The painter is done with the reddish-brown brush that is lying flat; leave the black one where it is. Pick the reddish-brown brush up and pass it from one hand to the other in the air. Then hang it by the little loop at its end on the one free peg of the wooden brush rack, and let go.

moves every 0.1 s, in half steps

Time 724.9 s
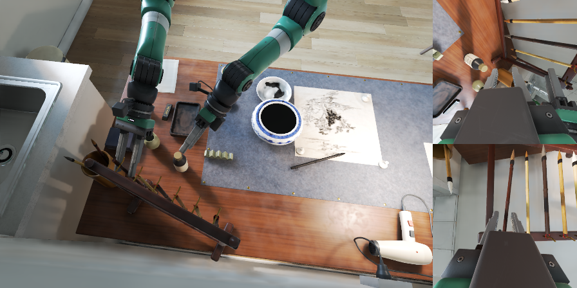C566 R442644293474553420593493465028e461600403 L477660316445568452465429439032e554603386

R518466551
R525452576
R529444586
R528446584
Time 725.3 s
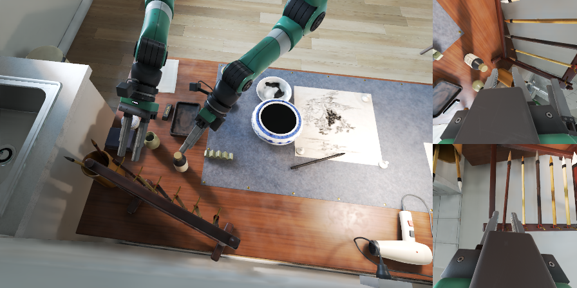C566 R445637303474554420593493465028e462602414 L477660316445568452465429439032e554603386

R519462559
hold
R503492510
hold
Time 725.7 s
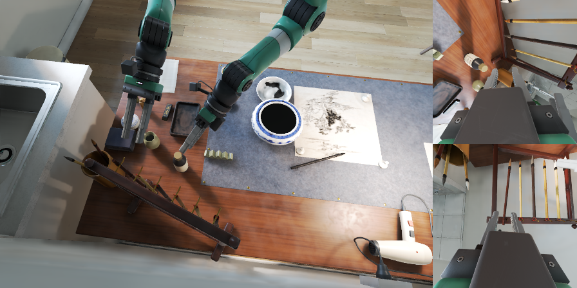C566 R448632311474554420593493465028e462603421 L477660316445568452465429439032e554603386

hold
hold
hold
hold
